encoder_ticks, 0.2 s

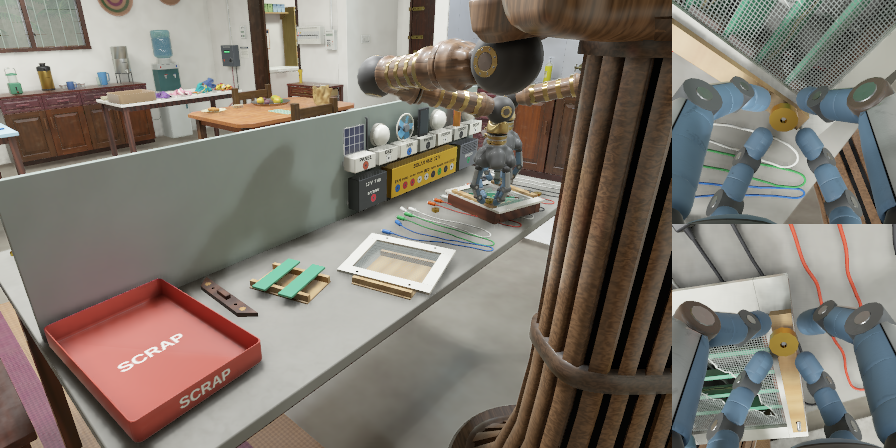R joints 17 83 -104 68 88 -75 168, 801 -50 879, 0 0 -100, -44 -90 0, 39, tips 0 -29 179, 30 0 179, 0 29 179, -29 0 179. L joints 32 84 -108 111 78 -75 -168, 583 56 881, 0 0 -100, 35 -94 0, 39, tips 0 29 179, 30 0 179, 0 -30 179, -30 0 179. Torso joints 362. Base. Camera -799 576 1397, 92 -1 -39, -2 -100 -3
2245,2992,870,2816,3054,1196,3955,39,0,-29,179,30,0,179,0,29,179,-29,0,179,2409,3008,814,3306,2932,1195,137,39,0,29,179,30,0,179,0,-30,179,-30,0,179,362,0,0,2048

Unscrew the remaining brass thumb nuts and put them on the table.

2245,2992,870,2816,3054,1196,3957,29,0,-25,179,25,0,179,0,24,179,-24,0,179,2409,3005,812,3305,2929,1196,140,29,0,25,179,20,0,179,0,-25,179,-20,0,179,362,0,0,2048
